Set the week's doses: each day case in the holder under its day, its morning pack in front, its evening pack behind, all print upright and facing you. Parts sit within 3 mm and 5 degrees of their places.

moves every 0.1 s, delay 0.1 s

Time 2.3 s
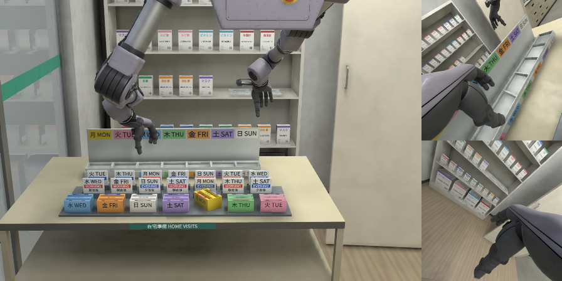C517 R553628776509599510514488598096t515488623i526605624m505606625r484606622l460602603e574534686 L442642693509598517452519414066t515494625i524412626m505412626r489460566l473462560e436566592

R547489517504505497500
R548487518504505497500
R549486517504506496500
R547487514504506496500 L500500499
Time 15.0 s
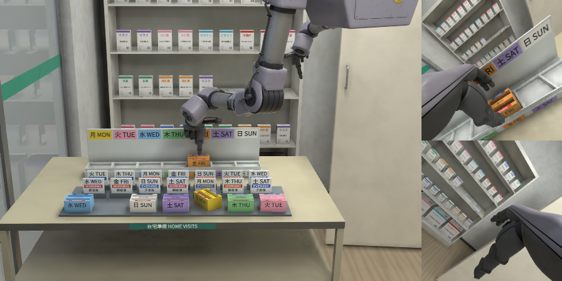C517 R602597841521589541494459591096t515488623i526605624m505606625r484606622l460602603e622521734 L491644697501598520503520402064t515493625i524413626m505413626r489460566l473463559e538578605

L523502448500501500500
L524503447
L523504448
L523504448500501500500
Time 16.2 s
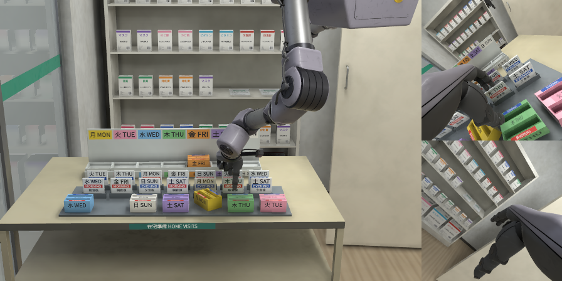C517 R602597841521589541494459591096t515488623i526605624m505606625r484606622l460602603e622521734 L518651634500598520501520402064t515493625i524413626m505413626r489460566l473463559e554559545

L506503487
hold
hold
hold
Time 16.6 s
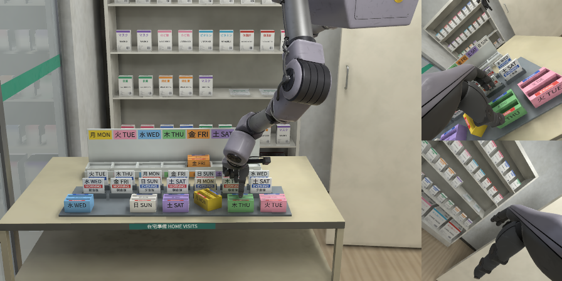C517 R602597841521589541494459591096t515488623i526605624m505606625r484606622l460602603e622521734 L523653624500598520500520402064t515493625i524413626m505413626r489460566l473463559e553555540

L500512501499500500500t500499500i500501500m500502500
L500524501t500495500i500504500m500505500
L500527501
L500523500t500496500i500504500m500505500
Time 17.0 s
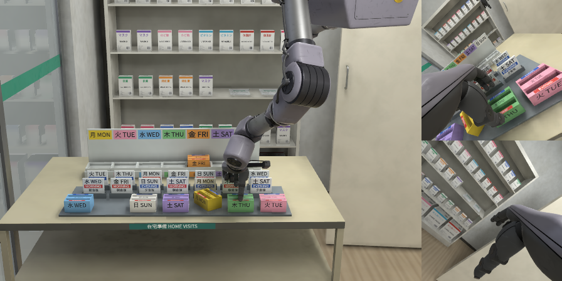C517 R602597841521589541494459591096t515488623i526605624m505606625r484606622l460602603e622521734 L523657624500598519500519402061t515491625i524414626m505415626r489460566l473463559e553558543

L500513500t500496500i500504500m500505500
L500504500t500496500i500505500m500505500
L500501499t500501500i500505500m500501500
Lt500500499i500500499
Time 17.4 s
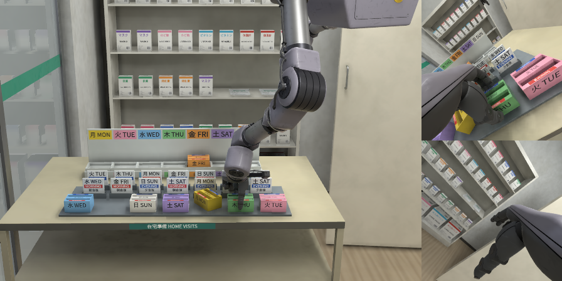C517 R602597841521589541494459591096t515488623i526605624m505606625r484606622l460602603e622521734 L523664624500598519500519402052t515487625i523420626m505420626r489460566l473463559e552561547

Lt500495500i500502500m500503499l500500499
L500499500t501489500i500503500m500505499r500500497l500500498
L500488501t501488499i500505500m500507499l500500497
L499476504r500500497
L496464512t501488498i499507499m500508498r500500497l500500498
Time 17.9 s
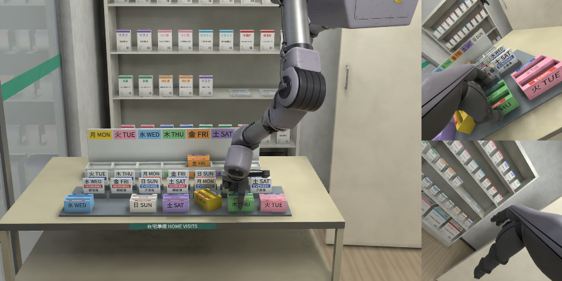C517 R602597841521589541494459591096t515488623i526605624m505606625r484606622l460602603e622521734 L523662624500598519500519402050t515486625i523420626m505421625r489460564l473463558e553560546

L492457523l500500498
L485461532500499500500r500500497l500500498
L478469537r500499497l500500498
L471479540
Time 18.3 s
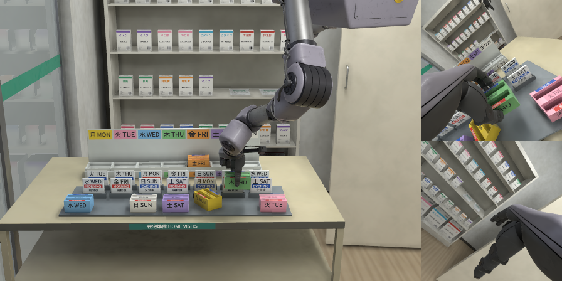C517 R602597841521589541494459591096t515488623i526605624m505606625r484606622l460602603e622521734 L519646633500598518500518402050t515487624i523421625m505422625r489460560l473463555e555558544

L466487540i500505500m500506499r500499498l500499498
L464493539
L462496539500499501500r500499498l500499498
L462498538
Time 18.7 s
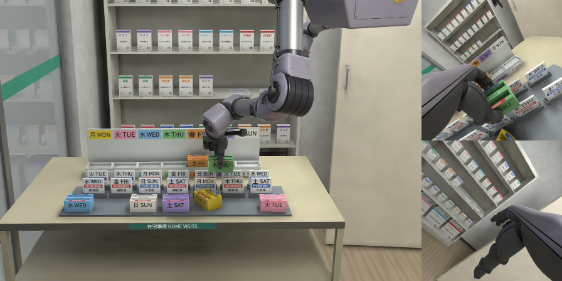C517 R602597841521589541494459591096t515488623i526605624m505606625r484606622l460602603e622521734 L505639650500598519501519402050t515487624i523421625m505421625r488459557l473462553e545566555

L462499538
L463500539t500487499r500499499l500499499
L464500540500499500500
L465501541
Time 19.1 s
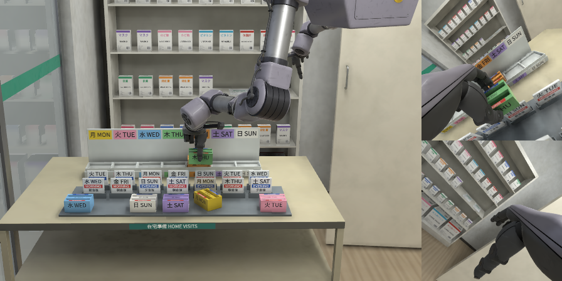C517 R602597841521589541494459591096t515488623i526605624m505606625r484606622l460602603e622521734 L489639667499598519501519402050t515487624i523421626m505421625r488458556l473461551e534573572

L465503541
L467506541
L469510542
L474516541500499500500
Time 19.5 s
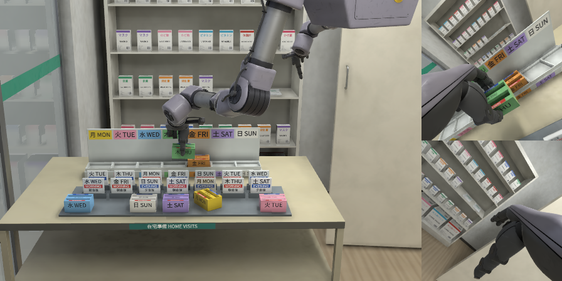C517 R602597841521589541494459591096t515488623i526605624m505606625r484606622l460602603e622521734 L474641685500598518502518402050t514487624i523421626m505421625r488457555l472461551e524575594

L480521539
L489522530500499501500
L498518518
L501511507
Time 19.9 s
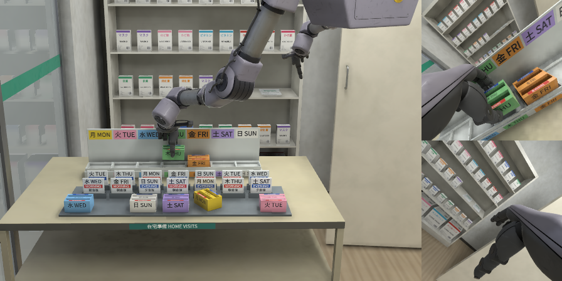C517 R602597841521589542494459591096t515488623i526605624m505606625r484606622l460602603e622521734 L465648701500598519503519402050t514487624i523421626m505421625r488457555l472461551e516570618

hold
hold
L500501499
Lt502487499l500499500
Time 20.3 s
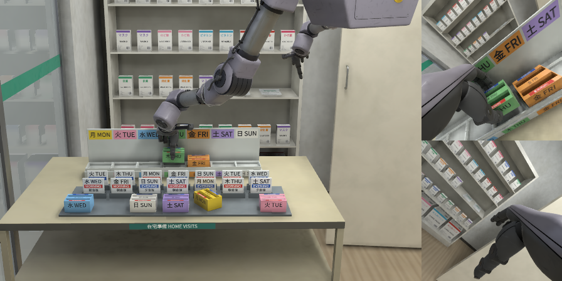C517 R602597841521589541493459591096t515488623i526605624m505606625r484606622l460602603e622521734 L466651703499598519503519402050t514487624i523421626m505421625r488457555l472461551e515569622

L500500500
L500501500
L500506499501500498500
L500510499501500496500
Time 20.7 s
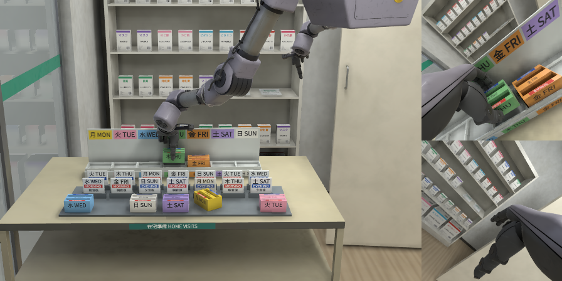C517 R602597841521589541494459591096t515488623i526605624m505606625r484606622l460602603e622521734 L466652703499598519503519402050t515486625i523421626m505421625r488457555l472460551e515569622

L499510499501500497500
L500510500
L500509500
L500507500
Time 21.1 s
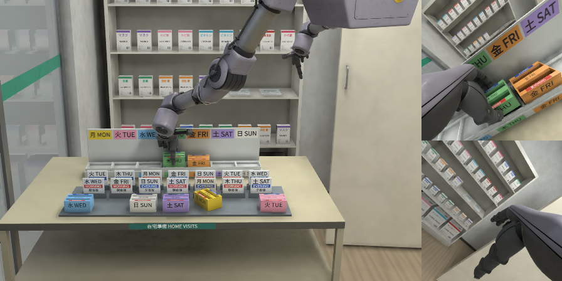C517 R602597841521589541494459591096t515488623i526605624m505606625r484606622l460602603e622521734 L466656703503598520504520402050t515486625i523421626m505421625r488457555l472460551e511565627

L500505499
hold
L500500500
hold
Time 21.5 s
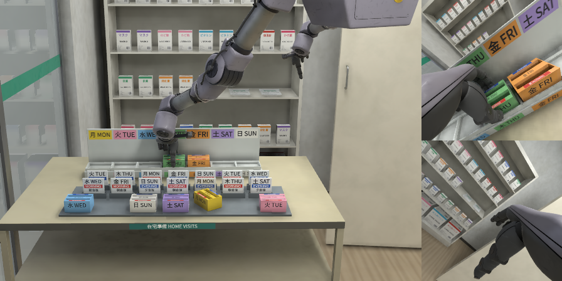C517 R602597841521589541494459591096t515488623i526605624m505606625r484606622l460602603e622521734 L466658703503598520504520402050t515486625i523421626m505421625r488457555l472460551e509563630

Lt501491499i500505499m500505499
Lt500497500i500502500m500502500
L500499499t500501500i500499500m500499500
L500498499
L500496499i500499500m500499500
L500489500t500501500i500499500m500499500
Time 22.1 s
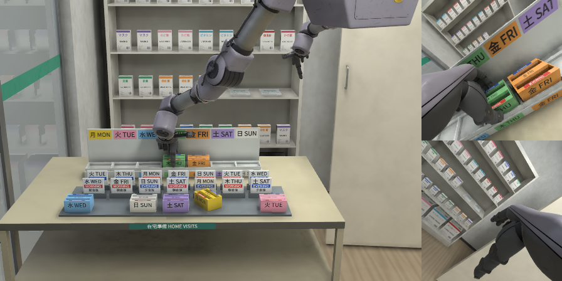C517 R602597841521589541494459591096t515488623i526605624m505606625r484606622l460602603e622521734 L466658703503598520504520402053t515488625i524420626m505420626r488457555l472460551e510564629

L500482499t500503500i500497500m500497500
L500473497t500504500i500496500m500497500
L500469496t500502500i500497500r500502505l500502504
L501479497i500499500r500501505l500501504
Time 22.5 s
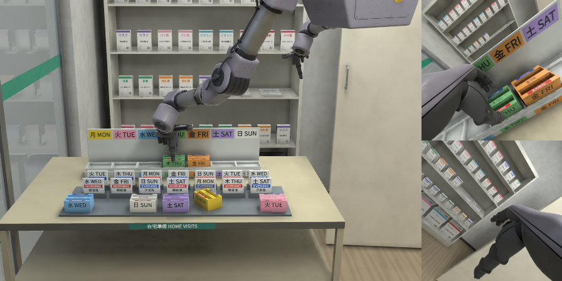C517 R602597841521589541494459591096t515488623i526605624m505606625r484606622l460602603e622521734 L466650702503598520504520402058t515490625i524417626m505417626r488457555l472460551e515569620

Lr500501505l500501504
Lr500501506l500501505
L499500500
Lr500501504l500501503
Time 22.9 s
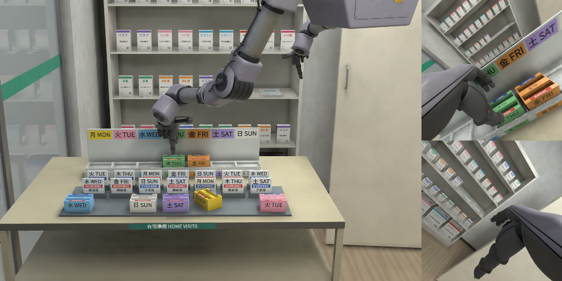C517 R602597841521589541494459591096t515488623i526605624m505606625r484606622l460602603e622521734 L466645701503598520504520402059t515491625i524416626m505416626r489459562l473461556e516571616

hold
Ll500500501
L499501500
hold
hold
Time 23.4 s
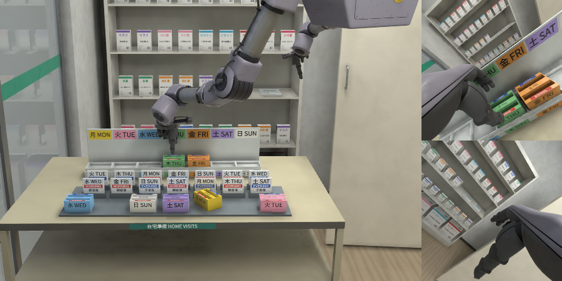C517 R602597841521589541494459591096t515488623i526605624m505606625r484606622l460602603e622521734 L466645701503598520504520402059t515491625i524416626m505416626r489460566l473462559e516571616

hold
L501500488t500502500i500498500m500497500
L502500475
L504501459i500498500
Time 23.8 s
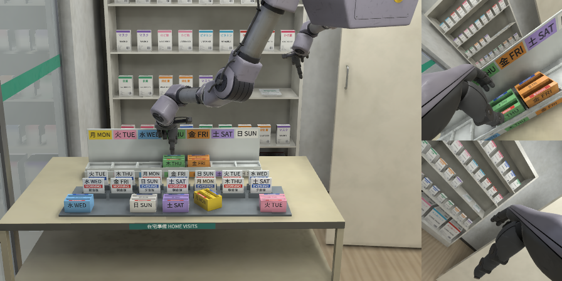C517 R602597841521589541494459591096t515488623i526605624m505606625r484606622l460602603e622521734 L466645698503598520504520402061t515492625i524415626m505415626r489460566l473462559e516571614

L505500452500501500500
L505502448500501501500
L505503448500501501500
L505503448
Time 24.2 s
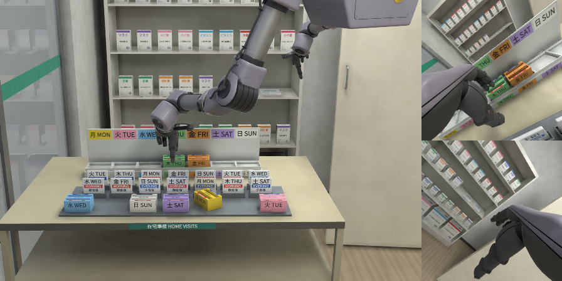C517 R602597841521589541494459591096t515488623i526605624m505606625r484606622l460602603e622521734 L468645677502598519503519402063t515493625i524414626m505414626r489460566l473462559e517573593

L504504448500501500500
L505505449500501501500
L505506448
L505508449
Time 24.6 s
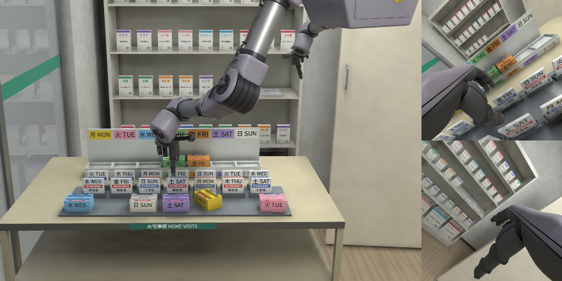C517 R602597841521589541494459591096t515488623i526605624m505606625r484606622l460602603e622521734 L470647655501598519501519402063t515493625i524414626m505414626r489460566l473462559e516567572

L504509449500501500500
L505509450
L504509452
L503508463500500501500
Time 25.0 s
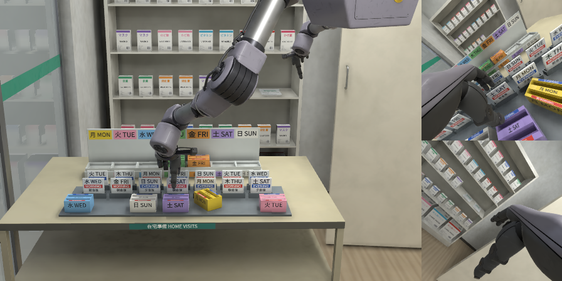C517 R602597841521589541494459591096t515488623i526605624m505606625r484606622l460602603e622521734 L471650633500598519501519402063t515493625i524414626m505414626r489460566l473462559e513558556

L502506474
L502503488
hold
L500500500
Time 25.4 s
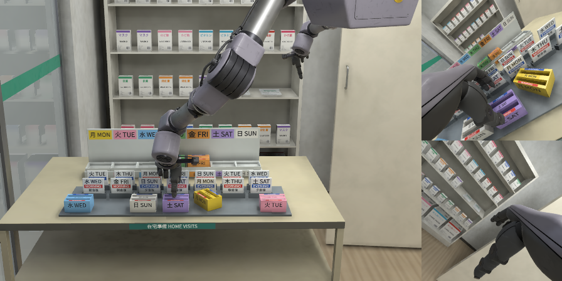C517 R602597841521589541494459591096t515488623i526605624m505606625r484606622l460602603e622521734 L472652624499598520501520402063t515493625i524414626m505414626r489460566l473462559e511553551

hold
L500502500t500499500i500501500m500502500
L499512500499500499500t500496500i500504500m500505500
L500522500m500505500
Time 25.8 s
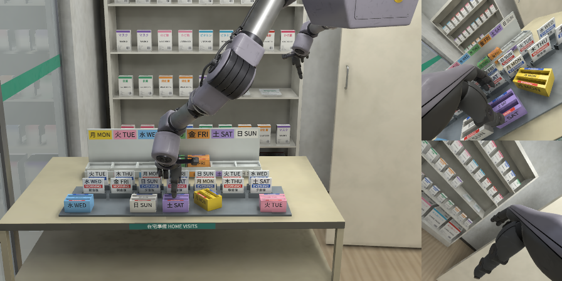C517 R602597841521589541494459591096t515488623i526605624m505606625r484606622l460602603e622521734 L472653623500598519500519402062t515492625i524414626m505415626r489460566l473462559e511553551

L501526501i500504500m500505500
L501523500t500497500i500505500m500505500
L500513500t500496500m500505500
Lt500501500i500505500m500501500
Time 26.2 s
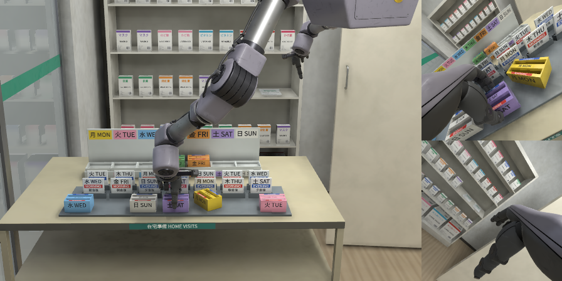C517 R602597841521589541494459591096t515488623i526605624m505606625r484606622l460602603e622521734 L472663624500598519501519402053t515489625i523420626m505420626r489460566l473462559e513560559

L500501499t500499500i500501500m500501500
Lt501494500i500502500m500503499r500500499l500500499
Lt501489499i500504499m500506498r500500497l500500497
L500501500t501488498i500505499
L500501500t501488498i500507499m500507498r500500497l500500498
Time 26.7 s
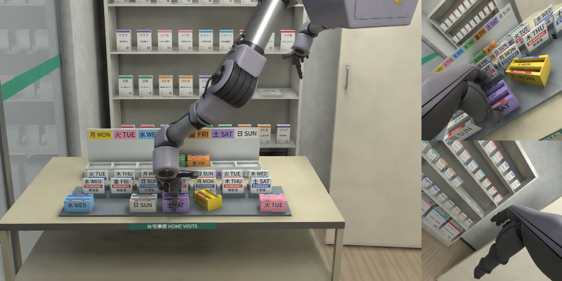C517 R602597841521589541494459591096t515488623i526605624m505606625r484606622l460602603e622521734 L472664624500598519501519402051t515488625i523421626m505421625r489460565l473462558e513560560

L500498500m500507499r500500497l500500498
L500487501l500500498
L501475503r500500497l500500498
L506463511
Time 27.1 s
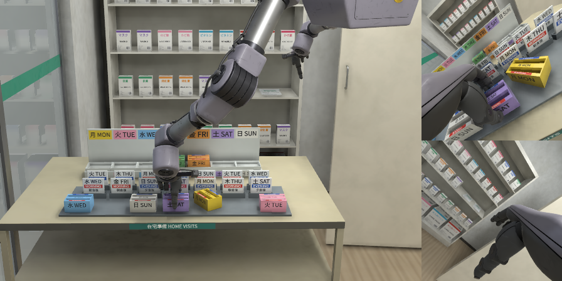C517 R602597841521589541494459591096t515488623i526605624m505606625r484606622l460602603e622521734 L472662624500598518501518402050t515487624i523422625m505422625r489460561l473462555e513559558

L513458522500500500500t500488499r500499497l500499498
L519464533
L524473540
L529483545r500499499l500499498
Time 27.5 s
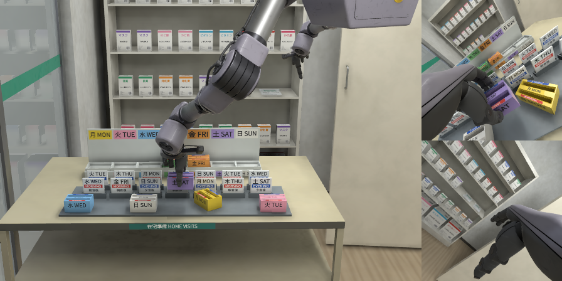C517 R602597841521589541494459591096t515488623i526605624m505606625r484606622l460602603e622521734 L477646632500598518500518402050t514488624i523422625m505422625r488459558l473461553e515554549

L530491545
L530496547500499500500
L530500546i500505500r500499499l500499499
L531502547501499500500
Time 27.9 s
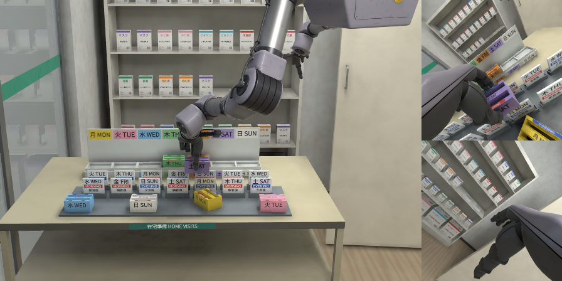C517 R602597841521589541494459591096t515488623i526605624m505606625r484606622l460602603e622521734 L490641651500598518501518402050t514488624i523422625m505422625r488458557l472460551e530566558

L530503547
L528504546
L527505549
L525507549500499500500
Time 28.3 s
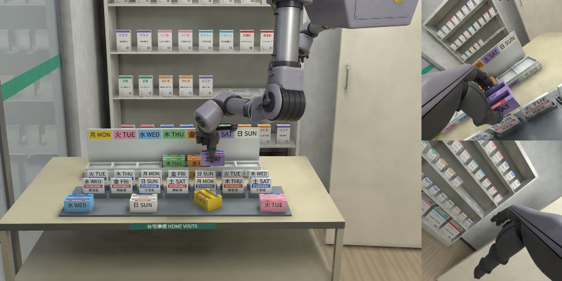C517 R602597841521589541494459591096t515488623i526605624m505606625r484606622l460602603e622521734 L501642669500598519502519402050t514488624i523422626m505422625r488458556l472460551e548576577

L522509550
L515513550
L507516548
L500515536
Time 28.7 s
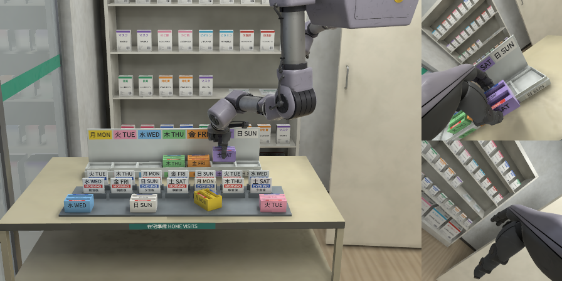C517 R602597841521589541494459591096t515488623i526605624m505606625r484606622l460602603e622521734 L512646693500598519503519402050t514488624i523422626m505422625r488458556l472460551e557579600

L497511524
L497506512
hold
Lt502488499
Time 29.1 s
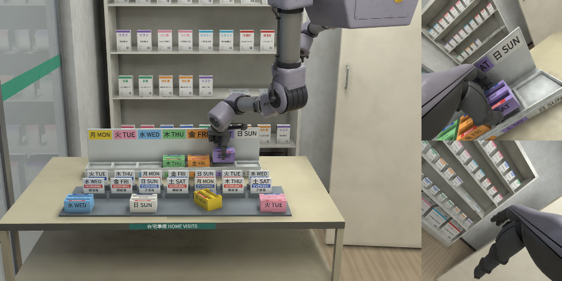C517 R602597841521589541494459591096t515488623i526605624m505606625r484606622l460602603e622521734 L512651705500598519503519402050t514488624i523422626m505422625r488458556l472460551e554578612

L500500499
L500501500
L499506500500499499500
L499510501501499498500
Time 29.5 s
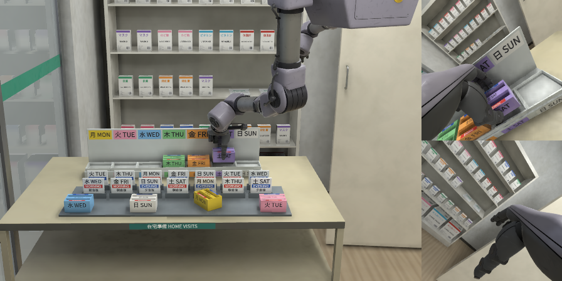C517 R602597841521589541494459591096t515488623i526605624m505606625r484606622l460602603e622521734 L512652705500598519503519402050t515488624i523422626m505422625r488458556l472460551e554578612

L499511501
L500511500
L500509500
L499507500
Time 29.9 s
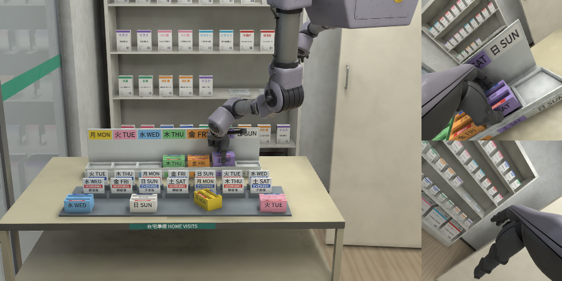C517 R602597841521589541494459591096t515488623i526605624m505606625r484606622l460602603e622521734 L512656705502598520504520402050t515488624i523422626m505422625r488458556l472460551e552578613

L500505499
hold
L500500500
hold
Lt500491499i500504499m500505499
Lt500497500i500501500m500502500
L500499499t500501500i500499500m500499500
L500498499
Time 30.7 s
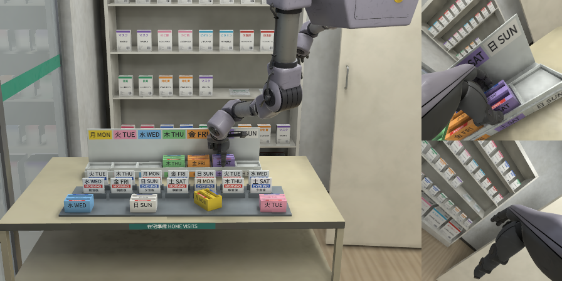C517 R602597841521589541494459591096t515488623i526605624m505606625r484606622l460602603e622521734 L512658705502598520504520402050t515488624i523422625m505422625r488458556l472460551e551578614

L500496499t500501500i500499500m500499500
L500489499i500499500m500499500
L500481499t500503500i500497500m500497500
L500473498i500496500m500497500
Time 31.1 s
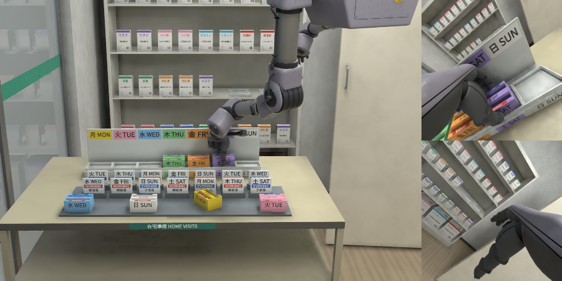C517 R602597841521589541494459591096t515488623i526605624m505606625r484606622l460602603e622521734 L512656705502598520504520402054t515490624i523420626m505420626r488458556l472460551e552578613

L500469496t500501500i500496500m500496500r500502504l500502504
L500479497r500503506l501503505
Lr500502507l501502506
L500499501t500499500r500500506l500501505
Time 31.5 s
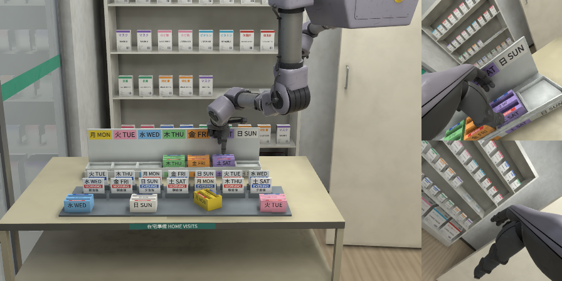C517 R602597841521589541494459591096t515488623i526605624m505606625r484606622l460602603e622521734 L512645703502598520504520402060t515492624i524416626m505416625r489460559l473462554e556578609

hold
Ll500500502
Lr500500501
L503500494t500502500i500497500m500497500
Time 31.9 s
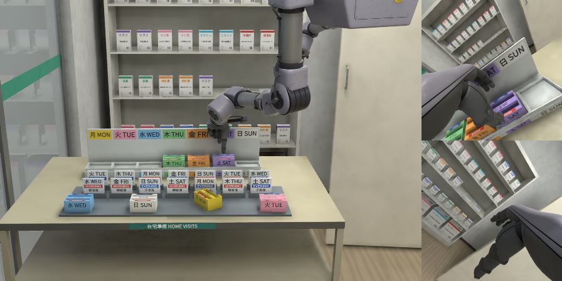C517 R602597841521589541494459591096t515488623i526605624m505606625r484606622l460602603e622521734 L512645703502598520504520402059t515491624i524416626m505416625r489460565l473463559e556578609

L507500484
L513501472t500502500i500498500
L518501461
L522501455
